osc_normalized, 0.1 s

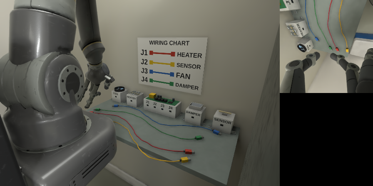R 505 290 179, 42 31 -85, -91 21 -37, 32, tips 0 -33 176, 30 123 158, 0 23 178, -30 123 158. Base. Camera -107 -310 467, 81 48 -35, 50 -87 -2

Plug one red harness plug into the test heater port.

[0.012, 0.053, -0.033, -0.008, 0.017, 0.119, 0.73, 0.000, 0.054, -0.009, 0.000, -0.017, 0.008, 0.000, -0.072, -0.019, 0.000, -0.017, 0.008, 0.000, 0.000, 0.000]
